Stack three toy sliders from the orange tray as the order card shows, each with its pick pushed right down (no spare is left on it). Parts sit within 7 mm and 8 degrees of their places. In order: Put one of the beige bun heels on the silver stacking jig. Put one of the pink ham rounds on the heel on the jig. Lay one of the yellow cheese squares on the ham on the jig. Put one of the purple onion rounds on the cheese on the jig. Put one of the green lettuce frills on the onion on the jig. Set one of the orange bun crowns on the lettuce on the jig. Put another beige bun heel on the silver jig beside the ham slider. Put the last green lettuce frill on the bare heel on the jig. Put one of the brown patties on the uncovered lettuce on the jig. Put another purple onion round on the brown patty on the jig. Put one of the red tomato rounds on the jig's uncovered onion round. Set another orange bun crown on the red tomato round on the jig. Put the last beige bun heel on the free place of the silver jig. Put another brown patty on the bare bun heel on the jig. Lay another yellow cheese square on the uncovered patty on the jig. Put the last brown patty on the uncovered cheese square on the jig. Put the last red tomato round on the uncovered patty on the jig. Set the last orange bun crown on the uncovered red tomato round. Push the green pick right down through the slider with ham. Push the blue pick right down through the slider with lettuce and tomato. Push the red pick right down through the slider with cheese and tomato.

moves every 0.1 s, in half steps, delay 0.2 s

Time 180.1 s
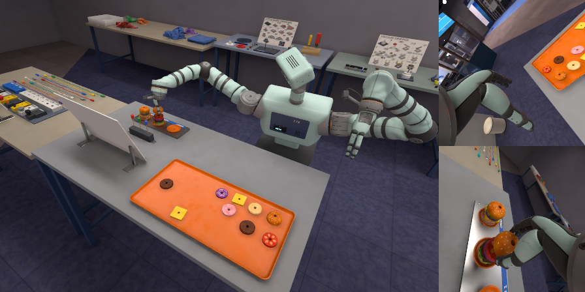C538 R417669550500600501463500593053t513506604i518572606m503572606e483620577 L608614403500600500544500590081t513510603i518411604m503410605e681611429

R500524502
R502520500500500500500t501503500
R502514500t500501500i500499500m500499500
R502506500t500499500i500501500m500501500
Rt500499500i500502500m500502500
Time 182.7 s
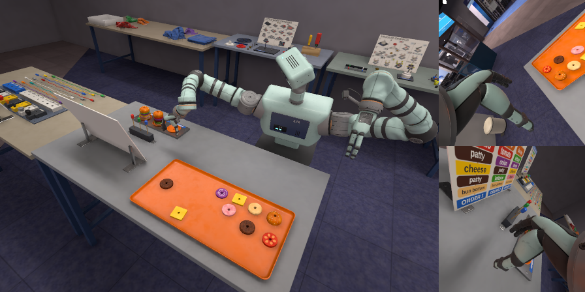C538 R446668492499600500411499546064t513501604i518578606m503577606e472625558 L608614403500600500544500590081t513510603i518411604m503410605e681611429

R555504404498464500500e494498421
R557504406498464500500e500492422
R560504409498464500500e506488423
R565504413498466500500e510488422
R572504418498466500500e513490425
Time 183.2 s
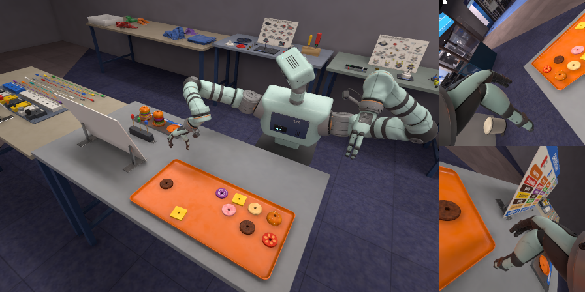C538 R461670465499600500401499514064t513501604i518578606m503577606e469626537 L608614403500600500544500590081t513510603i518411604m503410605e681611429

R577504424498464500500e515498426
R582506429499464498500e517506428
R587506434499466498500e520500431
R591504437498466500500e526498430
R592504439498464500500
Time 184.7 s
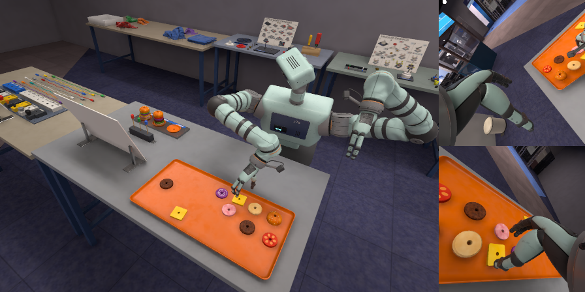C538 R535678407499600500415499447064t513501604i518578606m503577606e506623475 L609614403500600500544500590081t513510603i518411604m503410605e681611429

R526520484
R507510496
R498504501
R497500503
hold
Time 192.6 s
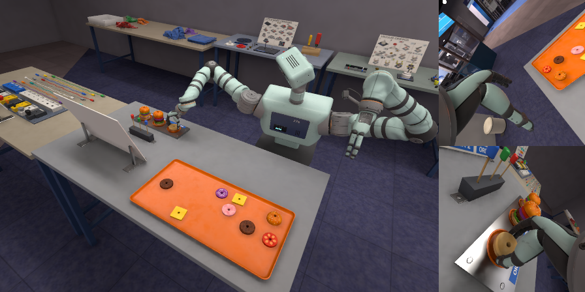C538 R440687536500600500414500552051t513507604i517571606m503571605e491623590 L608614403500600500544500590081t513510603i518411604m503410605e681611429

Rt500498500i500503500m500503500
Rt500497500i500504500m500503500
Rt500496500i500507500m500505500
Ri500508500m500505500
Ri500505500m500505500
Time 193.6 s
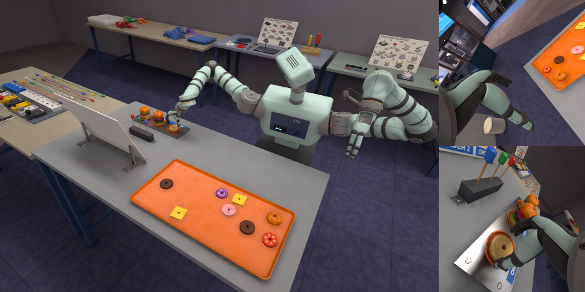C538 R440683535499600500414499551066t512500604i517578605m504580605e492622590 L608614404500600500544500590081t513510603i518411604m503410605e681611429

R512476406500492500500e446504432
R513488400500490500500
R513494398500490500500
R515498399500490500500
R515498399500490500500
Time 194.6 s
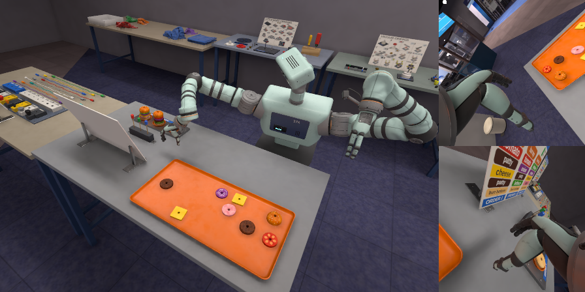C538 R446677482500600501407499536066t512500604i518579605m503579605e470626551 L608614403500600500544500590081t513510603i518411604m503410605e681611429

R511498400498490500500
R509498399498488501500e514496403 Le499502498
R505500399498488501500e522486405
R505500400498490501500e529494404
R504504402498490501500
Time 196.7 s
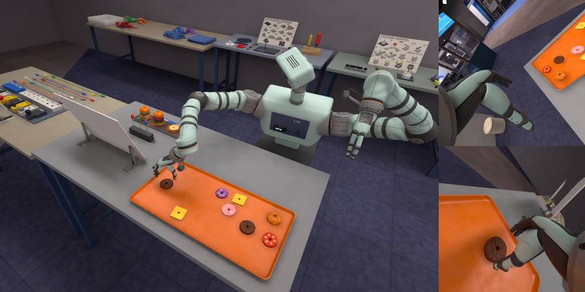C538 R449682431499600500402499521066t512500604i518579605m503579605e478629502 L608614403500600500544500590081t513510603i518411604m503410605e681611429

R500512500
R500528500
R500536500
R500534500t500503500i500496500m500497500
R501526502t500505500i500494500m500495500
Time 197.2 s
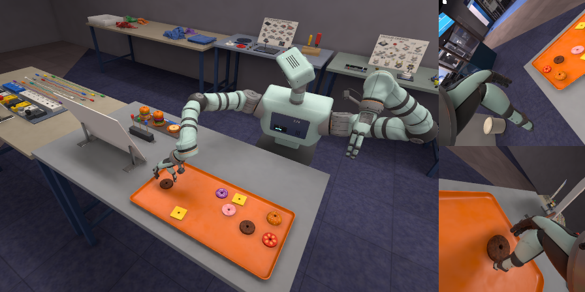C538 R449688431499600500402499521066t512500604i518579605m503579605e478632501 L608614403500600500544500590081t513510603i518411604m503410605e681611429

R501516502t500505500i500494500m500495500
Rt500505500i500494500m500495500
Rt500505500m500495500
Rt500501500i500499500m500499500
Rt500504500i500497500
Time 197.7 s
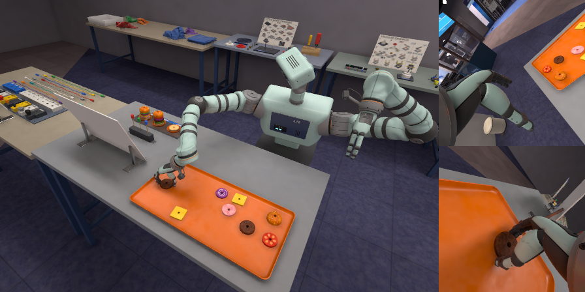C538 R449692431499600500402499521054t512505604i517572605m503572605e477634501 L608614403500600500544500590081t513510603i518411604m503410605e681611429

R501494502
R501478504t500505500i500496500m500499500
R500458508
R500440529500502500500t501505500m500498500
R501432556502504500500
R500444580500506500500
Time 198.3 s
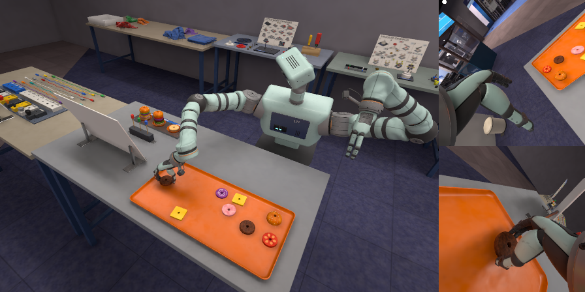C538 R449687432499600500402499521053t512506604i518571605m503572605e477632502 L608614403500600500544500590081t513510603i518411604m503410605e681611429

R498464598500508500500
R496478606502510499500
R496484608502512499500
R495486608502512499500
R495486608502510499500
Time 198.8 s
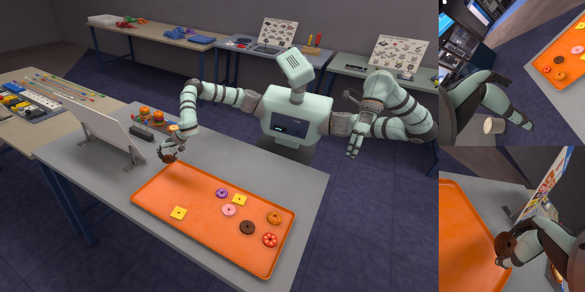C538 R448676456499600500404499528053t513506604i518571605m503572605e472622522 L608614404500600500544500590081t513510603i518411604m503410605e681611429

R494486607502510499500
R492486607500512500500
R491486609500512500500
R489486608502510499500
R490486606502510499500
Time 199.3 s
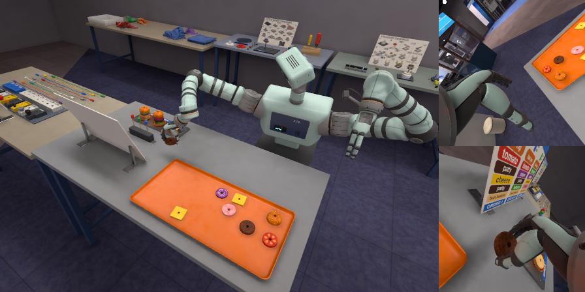C538 R446673485498600499407499538053t513506604i518571605m503572605e471621549 L608614403500600500544500590081t513510603i518411604m503410605e681611429

R492486607502512499500
R492486607502512500500
R490486606502512500500
R490490606502510499500e553496574
R491496603502510499500e559482565
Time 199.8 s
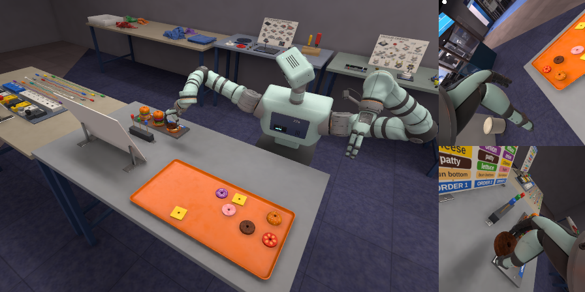C538 R442669518499600500412499548053t513506604i518571605m503572605e482627580 L608614404500600500544500590081t513510603i518411604m503410605e681611429

R494504581e549484546
R498510553e532488530
R500512527e516490512
R500508508e504490501
hold
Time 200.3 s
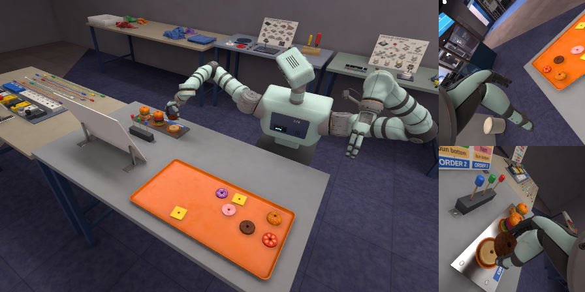C538 R441671536500600501414499551053t513506604i518571605m503572605e493624591 L608614404500600500544500590081t513510603i518411604m503410605e681611429

hold
Rt499505500
hold
hold
hold
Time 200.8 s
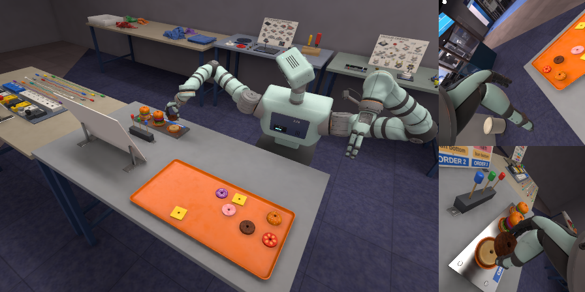C538 R440672536500600501414499551053t512506604i518571605m503572605e493623592 L608614403500600500544500590081t513510603i518411604m503410605e681611429

hold
R504498499
hold
R502496500
hold
hold
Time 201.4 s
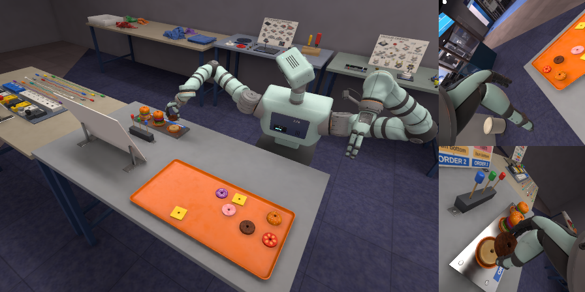C538 R441672536500600501414499551053t512506604i518571605m503572605e493623591 L608614403500600500544500590081t513510603i518411604m503410605e681611429

R500518500498500501500
R500538500
R500542500e492494490
R501540502t501505500
R501530502
R502522500t501503500i500497500m500499500
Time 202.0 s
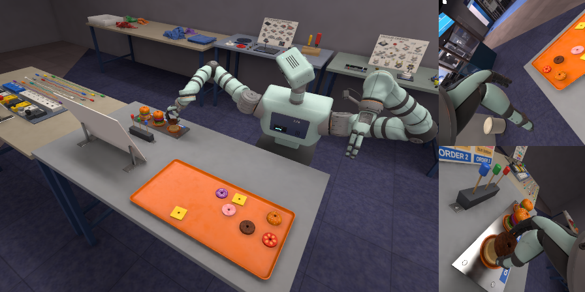C538 R440680535499600500414499551053t512506604i518571605m503572605e493622591 L608614404500600500544500590081t513510603i518411604m503410605e681611429

R502514500t500501500i500499500
R503506503t499500500i500501500m500501500
Rt499499500i500502500m500502500
Rt500498500i500502500m500503500
Rt500497500i500503500m500503500
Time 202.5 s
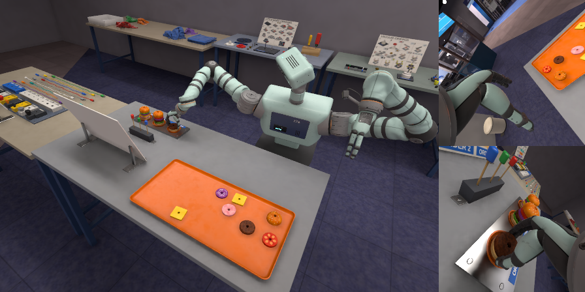C538 R440686536499600500414499551054t512505604i518572605m503572605e491622590 L608614403500600500544500590081t513510603i518411604m503410605e681611429

Rt500495500i500506500m500505500
hold
R502494500t501498500i500503500
R502478500
R503460497
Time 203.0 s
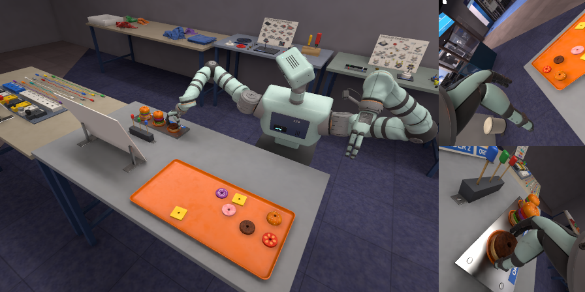C538 R440686536499600500414499551065t512500604i518578605m503578605e492622590 L608614403500600500544500590081t513510603i518411604m503410605e681611429

R515450473500496500500
R530448443500488500500t500503500i500497500m500498500
R538462423500478500500m500499500e469502466
R541480411500470500500t500505501i500496501m500498500e460508458
R544492408500464500500t500501500i500499500m501500500e458506451
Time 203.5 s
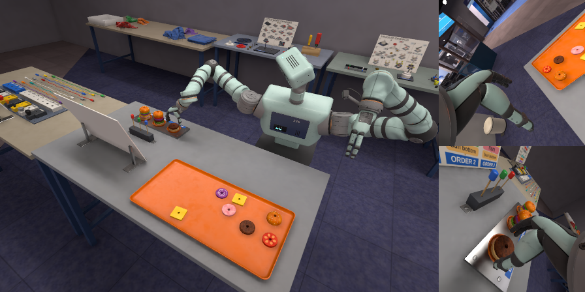C538 R444675527499600500411499546063t513501604i518577605m503578605e489621586 L608614404500600500544500590081t513510603i518411604m503410605e681611429

R546496408500464500500t500505500i500497500m500498500e458504443
R546498410500464500500m500499500
R546500408498462500500t500501500i500499500
R546500408498462500500t500498500i500501500m500499500
R549500411498464500500
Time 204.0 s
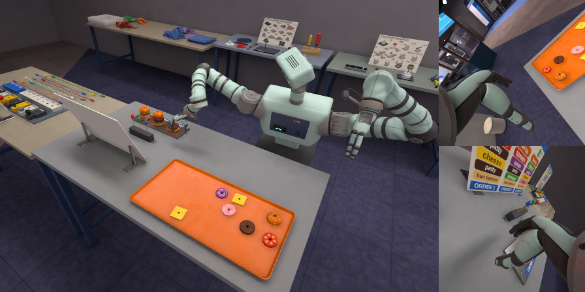C538 R456674501498600501401498514055t513507605i518573605m504576605e478622571 L608614403500600500544500590081t513510603i518411604m503410605e681611429

R553500414498464500500t500498500m500499500
R557500415500464500500
R560498417500464500500
R564500420499464498500e487502423
R568500421499462498500e491502422
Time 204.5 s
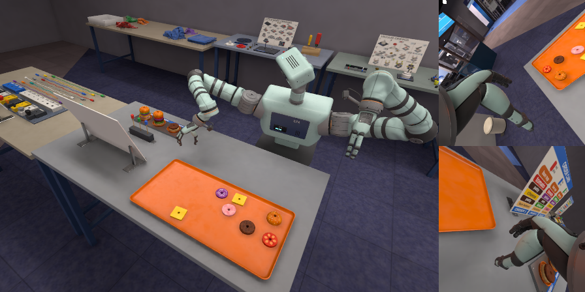C538 R469675479498600500402498482057t513505605i518574605m504575605e471624555 L608614403500600500544500590081t513510603i518411604m503410605e681611429

R569498424498462500500
R569500426498464500500
R569500426498464500500
R571500426498464500500
R571500426498464500500
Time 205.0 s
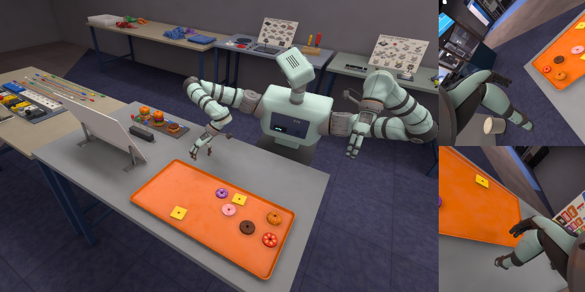C538 R489676454499600500416499447057t513504605i518574605m504575605e470626528 L608614403500600500544500590081t513510603i518411604m503410605e681611429

R569500426498464500500
R569500426498462500500
R569500426498462500500
R569500426498464500500
R569504426498468500500
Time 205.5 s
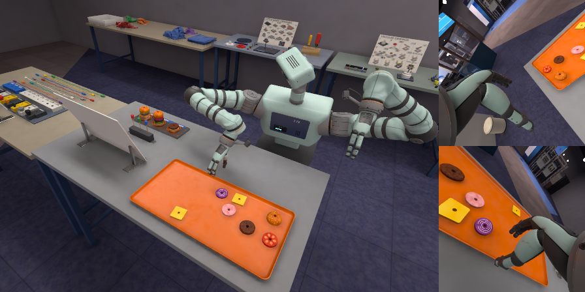C538 R507677435499600500436499423057t513504605i518574605m504575605e473628511 L608614403500600500544500590081t513510603i518411604m503410605e681611429

R566508427498472500500
R552516442498482500500
R536522461
R517518481
R503508497
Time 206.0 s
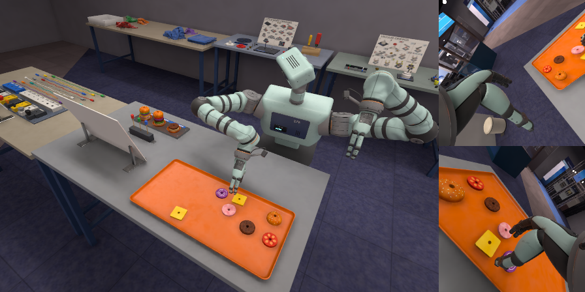C538 R525679416499600500459500409058t513504605i518574605m504575605e483632492 L608614403500600500544500590081t513510603i518411604m503410605e681611429

R499502504
hold
hold
hold
hold
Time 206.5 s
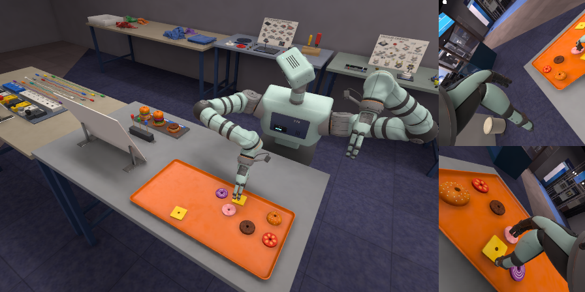C538 R527682413499600499460499408058t513504605i518574605m504575605e485634490 L608614403500600500544500590081t513510603i518411604m503410605e681611429

hold
R497498503
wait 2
R500496502
hold
R500498502t500502500i500498500m500498500
R501512502500500498500t500503500m500499500
R503528503500498498500t500501500m500499500
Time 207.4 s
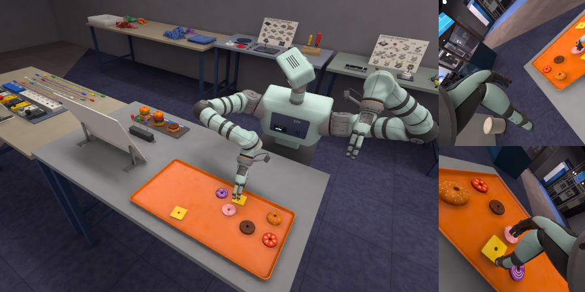C538 R527682413499600499460499409057t513504605i518574605m504575605e485634490 L608614403500600500544500590081t513510603i518411604m503410605e681611429

R503534503t500502500i500498500m500499500
R501534502t500504500i500497500m500498500
R500528502i500496500m500496500
R500518502t500504500i500495500m500495500
R499508504t500504500i500495500m500495500
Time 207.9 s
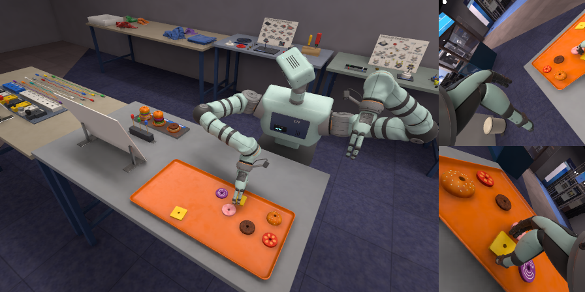C538 R527691413500600500460499408051t513508605i518571605m504573605e485638489 L608614403500600500544500590081t513510603i518411604m503410605e681611429

Rt500499500i500501500m500495500
Rt500504500i500498500m500499500
hold
R500498502t500505500i500497500
R500482502
R497460505
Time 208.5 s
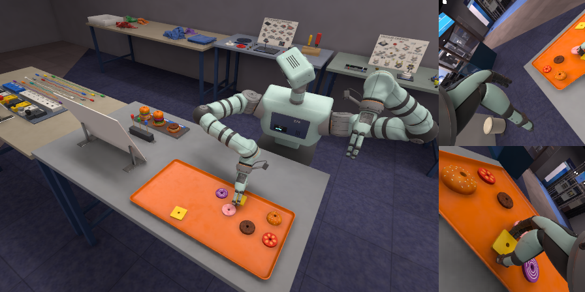C538 R527693413500600499460499408047t513509605i518569605m504569605e485640489 L608614403500600500544500590081t513510603i518411604m503410605e681611429

R482442523500504500500e485476521
R463434545500510500500
R444448563500520500500
R434466573500532500500
R430482578500536500500
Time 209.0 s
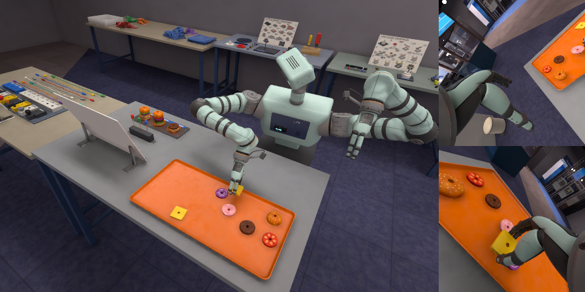C538 R521681419500600499455499411047t513509605i518569605m504569606e481634495 L609614403500600500544500590081t513510603i518411604m503410605e681611429

R430488580502538500500
R430492580502538500500
R429492578502538500500
R429492578502538500500
R430492580502536500500
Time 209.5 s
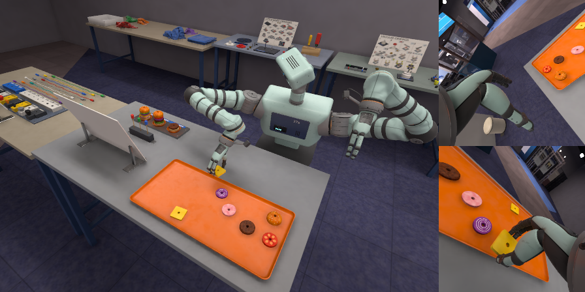C538 R500677443500600498426499433047t513509605i518569605m504569606e471627518 L608614403500600500544500590081t513510603i518411604m503410605e681611429

R430492580502536500500
R430492580502538500500
R430492580502538500500
R432492581502538500500
R435492584502538500500
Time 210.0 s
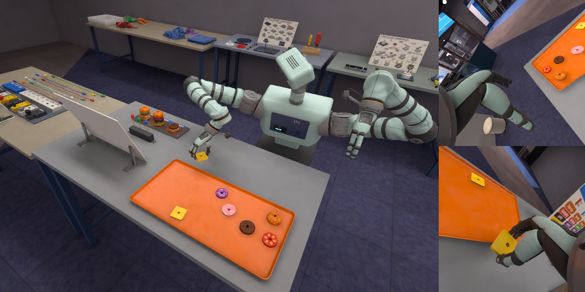C538 R483675462500600499409499460047t513509605i518569605m504569606e469625536 L608614403500600500544500590081t513510603i518411604m503410605e681611429

R437492584502538500500
R441492587502538500500
R444492592502538500500
R449492595502538500500
R453492596502538500500
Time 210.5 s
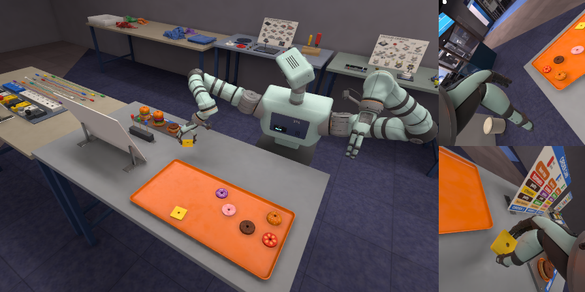C538 R465674485500600499400500494047t513509605i518569605m504569606e472624558 L608614403500600500544500590081t513510603i518411604m503410605e681611429

R455492596501538502500
R457490597501538502500
R457492597502538500500
R457492597500536500500e534500547
R459496597500534500500e535502545
